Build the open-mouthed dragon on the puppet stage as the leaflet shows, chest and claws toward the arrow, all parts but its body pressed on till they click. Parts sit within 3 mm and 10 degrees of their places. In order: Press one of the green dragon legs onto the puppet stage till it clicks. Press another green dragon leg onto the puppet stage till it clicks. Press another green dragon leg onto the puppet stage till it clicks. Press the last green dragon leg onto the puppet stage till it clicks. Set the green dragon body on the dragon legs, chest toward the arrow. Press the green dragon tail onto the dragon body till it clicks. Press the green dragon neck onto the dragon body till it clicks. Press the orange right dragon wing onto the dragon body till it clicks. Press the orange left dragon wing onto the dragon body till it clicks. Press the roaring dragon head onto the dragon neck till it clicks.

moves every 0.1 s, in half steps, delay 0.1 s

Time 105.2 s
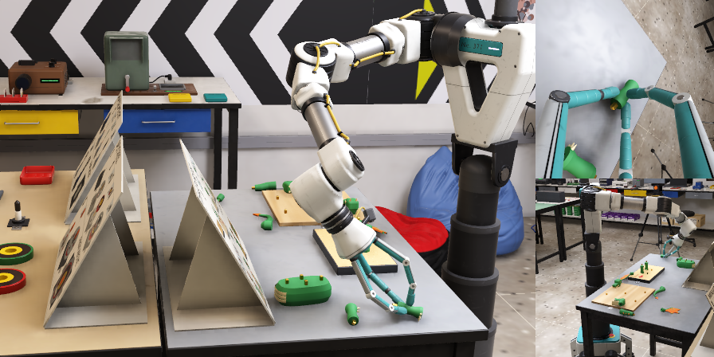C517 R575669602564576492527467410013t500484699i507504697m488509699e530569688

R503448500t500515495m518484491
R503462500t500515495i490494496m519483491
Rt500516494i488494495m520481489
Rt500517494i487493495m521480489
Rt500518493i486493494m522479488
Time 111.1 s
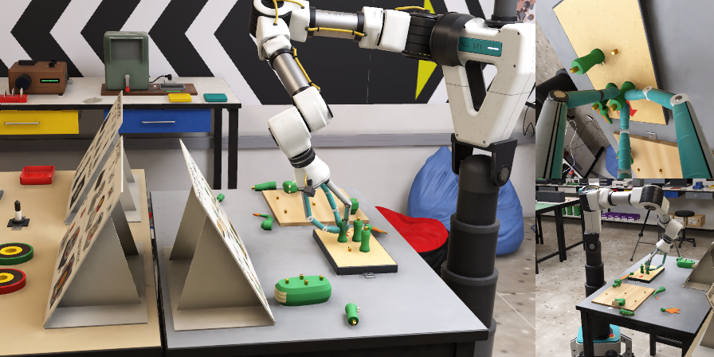C517 R550664689546586521426524562011t500485698i505503696m487507698e506547746

R504490501
R504488501t500531487
Ri472483483
R511490508t500521492i479491489m519481487
Rt500490504i510509506m489498505
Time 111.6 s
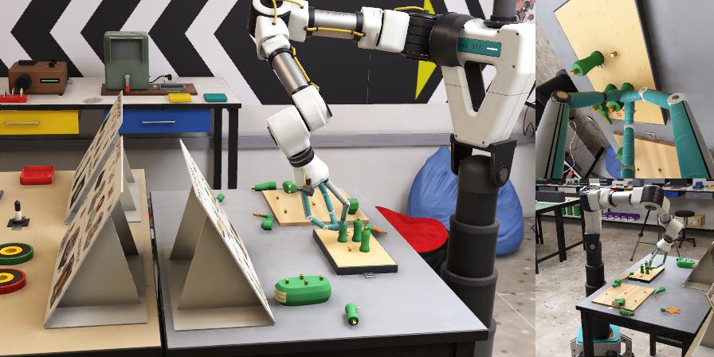C517 R549663688546587521426524562000t500491695i500497693m503507694e506547747

Rm491496505
Rm493496504
Rt500497501m496495503
R508502503i500503501m496495503
R508506503t500501500i503504500m482504503
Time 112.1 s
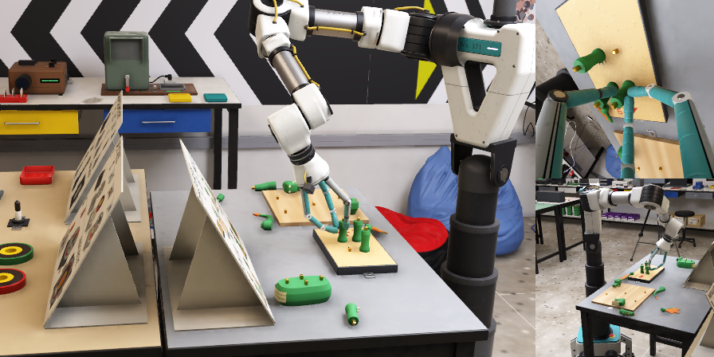C517 R549662688545587521426524562013t500481699i512505699m502506697e506546748

Rt500496500i508506500m473508502
Rt500494500i508505500m468510502
Rm477505500
Rm498500500
Ri501501500m507497500
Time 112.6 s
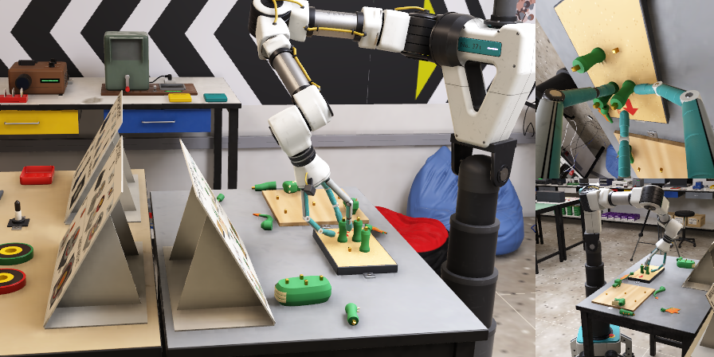C517 R550663689546586521426524562040t500476700i520511700m471515699e506547747

Rm509497500
hold
hold
Rm501500500
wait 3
R498488496
R492478494
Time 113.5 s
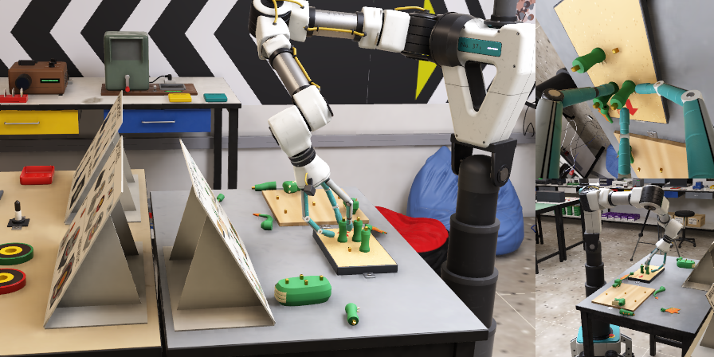C517 R550663689546586521426524562036t500476700i521512700m479512699e506547747

R483460489
R477450487e503474502
R475446486
R480452487
R489466492
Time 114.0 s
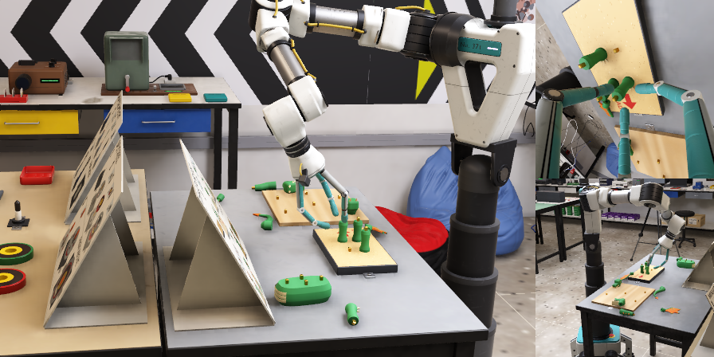C517 R546656687546586521426524562036t500476700i521512700m479512699e506543748

hold
hold
hold
hold
R503484500t500497500i503501500m498502500
R503468500i503502500m497502500
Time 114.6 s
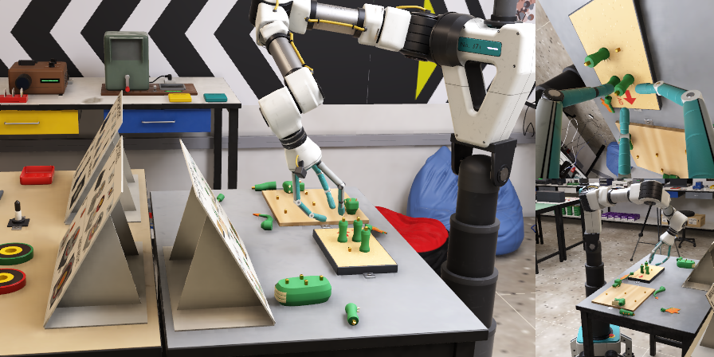C517 R544652686546586521426524562036t500476700i521512700m479512699e507541748

R503456500t500497500
R503454500t500499500
R503468500
hold
R503492500
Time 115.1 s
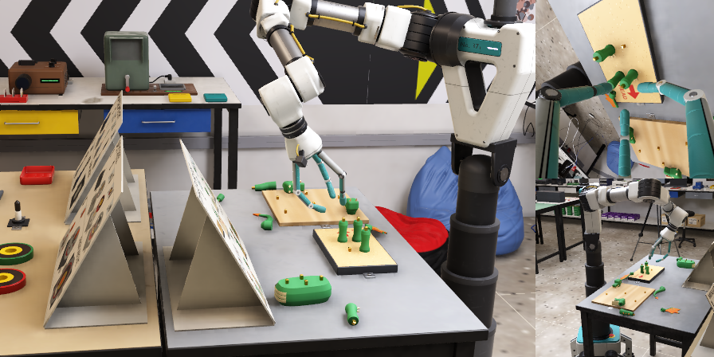C517 R544645686546586521426524562043t500472700i524514700m476514699e507538751

hold
hold
hold
B501503500
B503510500
B506521500
